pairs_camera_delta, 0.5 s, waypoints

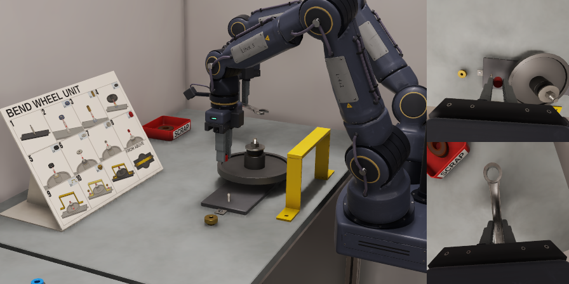R 83 -125 1996, 1 95 32, 83 -19 52, 19. L 25 30 1579, 0 95 33, 45 -29 85, 21. Base. Camera 1527, -1 -94 -33

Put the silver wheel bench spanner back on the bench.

R: position x=-22 y=-38 z=+114 rotation rx=+0.2 ry=-24.8 rz=-8.4 grip=-9 | L: position x=+68 y=-70 z=+71 grip=-8 | base forward=+0 left=+0 turn_left=+0.0
